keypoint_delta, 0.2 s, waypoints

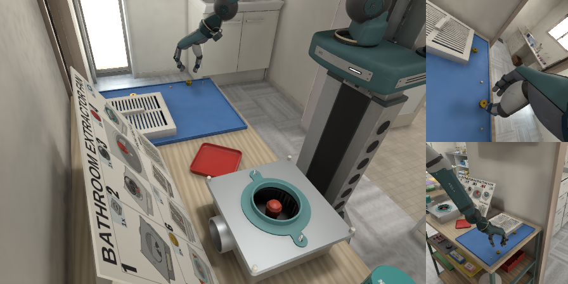R -64 419 911, 0 100 0, -98 0 17, 31, tips 15 24 124, 21 70 125, 4 69 125. Base. Camera 496, 3 64 77, 100 -5 0

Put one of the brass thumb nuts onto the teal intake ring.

R500500501495499501504500499t500500500m500500500 B500500500
